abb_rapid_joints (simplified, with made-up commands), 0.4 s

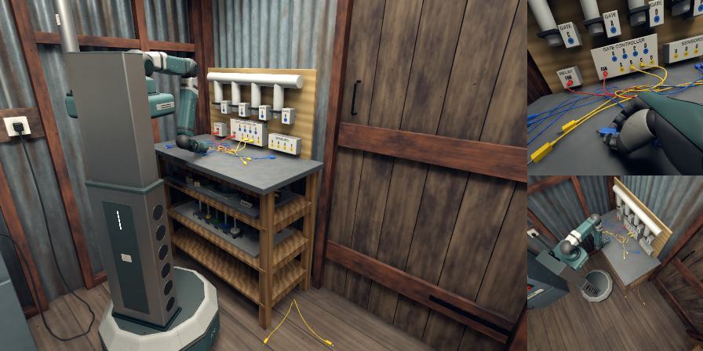R joints 2 85 115 -83 66, 519 20 863, 61 53 -59, 65 -76 0, 1, tips 15 35 124, 16 58 125, 7 44 67. Torso joints 844. Base. Camera -915 -795 1325, 90 26 -35, 29 -96 1
MoveAbsJ [2.1,85.4,115.2,-82.8,66.4], v10, fine, tool0;
g_MoveTo 0.7;
Set_thumb [15.5,35.1,123.9];
Set_index [15.9,57.6,125.0];
Set_middle [6.8,44.2,66.7];
Set_torso [844.0];
Set_base [0.0,0.0,0.0];

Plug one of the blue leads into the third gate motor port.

MoveAbsJ [2.1,83.1,117.5,-82.5,67.5], v40, fine, tool0;
g_MoveTo 0.0;
Set_thumb [17.5,53.5,117.1];
Set_index [18.9,40.2,118.3];
Set_middle [6.8,44.1,63.7];
Set_base [0.3,0.0,0.0];
